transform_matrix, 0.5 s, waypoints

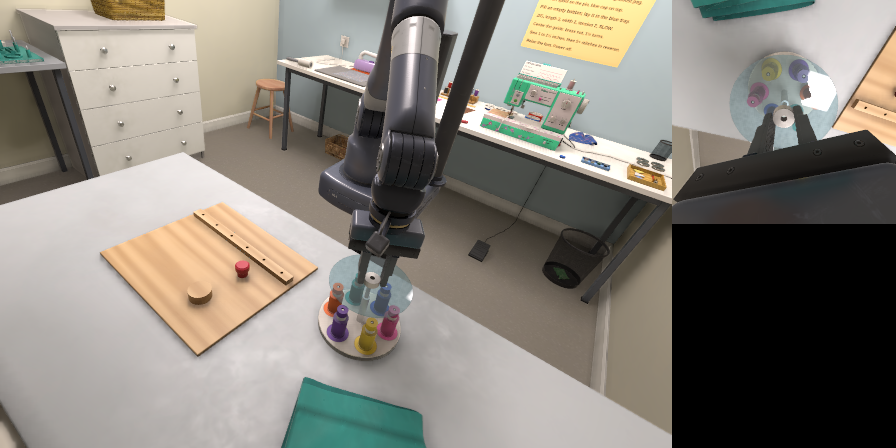R 459 223 130, -1 -1 -100, 49 -87 0, 29. Base. Camera 889 354 546, -72 -37 -58, -54 83 14
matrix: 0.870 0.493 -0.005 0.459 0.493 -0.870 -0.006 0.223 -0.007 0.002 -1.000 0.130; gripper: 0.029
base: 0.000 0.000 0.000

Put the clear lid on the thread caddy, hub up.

matrix: 0.870 0.493 -0.005 0.459 0.493 -0.870 -0.006 0.221 -0.007 0.002 -1.000 0.129; gripper: 0.023
